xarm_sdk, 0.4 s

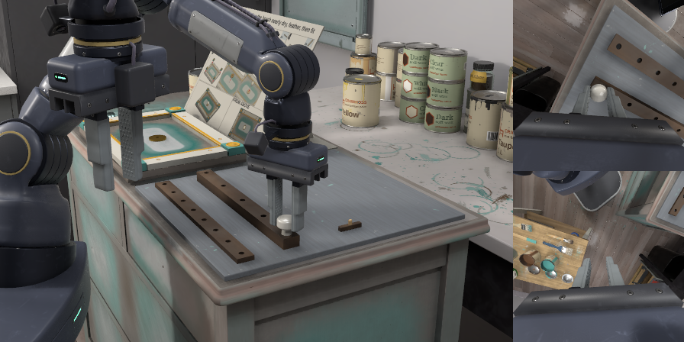R 353 -184 237, 0 0 -100, 50 86 0, 26. L 491 135 50, 0 0 -100, -88 48 0, 28. Base. Camera 587 -814 480, -14 93 -35, 99 14 -1
right.set_servo_cartesian([352.9, -184.3, 237.2, -179.7, -0.2, 149.8])
right.set_gripper_position(203)
left.set_servo_cartesian([490.9, 135.4, 50.5, 179.8, 0.0, -118.8])
left.set_gripper_position(216)
base.move(0.0, 0.0, 0.0)

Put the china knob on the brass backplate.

right.set_servo_cartesian([353.1, -184.4, 237.1, -179.7, -0.2, 149.8])
left.set_servo_cartesian([489.6, 137.1, 72.5, 179.8, -0.1, -118.9])
left.set_gripper_position(0)
base.move(0.0, -0.1, 0.0)
